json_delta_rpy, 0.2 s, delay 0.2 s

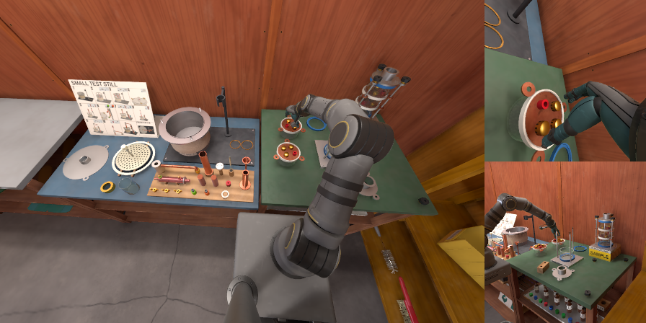R 638 -50 98, 17 -27 -95, 86 52 1, 77, tips 13 -6 105, 18 83 106, 3 84 106. Base. Camera 10 163 667, 54 3 -84, 6 -100 0

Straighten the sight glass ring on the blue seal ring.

{"arm": {"position": {"x": 0.2, "y": -2.2, "z": 13.1}, "rotation": {"roll": 0.0, "pitch": 0.0, "yaw": -0.8}, "grip": 1.00, "thumb": {"thumb_x": 0.0, "thumb_y": -7.7, "thumb_z": -3.7}, "index": {"index_x": 0.0, "index_y": 7.0, "index_z": -3.0}, "middle": {"middle_x": 0.0, "middle_y": 7.9, "middle_z": -1.4}}}
